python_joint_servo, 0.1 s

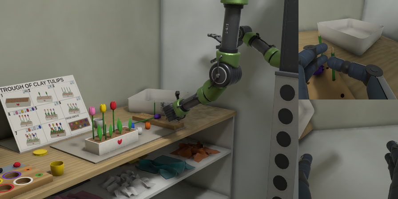R joints 4 -12 130 0 -75 0, 571 -253 372, 99 -7 -12, 12 0 99, 126, tips 0 -75 146, 12 74 147, -12 74 147. L joints 6 -3 62 94 -72 -26, 537 90 105, 89 -44 -13, -45 -90 0, 5, tips 0 -22 123, 12 -44 147, -12 -44 146. Torso joints 776. Base. Camera -872 1472 611, 73 -64 -23, -66 -75 0
right.servo_j([0.062, -0.213, 2.268, -0.008, -1.302, 0.004])
right.gripper.move(0.126)
right.move_thumb(0.000, -0.075, 0.146)
right.move_index(0.012, 0.074, 0.147)
right.move_middle(-0.012, 0.074, 0.147)
left.servo_j([0.107, -0.054, 1.085, 1.641, -1.263, -0.455])
left.gripper.move(0.005)
left.move_thumb(0.000, -0.022, 0.123)
left.move_index(0.012, -0.044, 0.147)
left.move_middle(-0.012, -0.044, 0.146)
torso.move(0.776)
base.move(0.000, 0.000, 0.000)

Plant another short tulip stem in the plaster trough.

left.servo_j([0.055, -0.014, 1.026, 1.674, -1.219, -0.479])
left.move_middle(-0.012, -0.044, 0.147)
